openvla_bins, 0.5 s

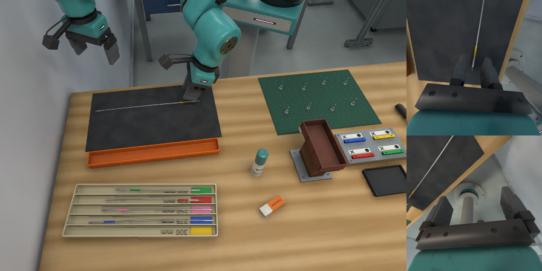R -284 -222 720, 0 56 83, -93 -31 21, 94. L -36 -124 753, -37 56 74, -11 -82 56, 29. Camera 605, 0 -56 -83

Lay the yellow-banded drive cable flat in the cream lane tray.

128 128 128 128 128 128 255 127 134 137 128 128 129 46
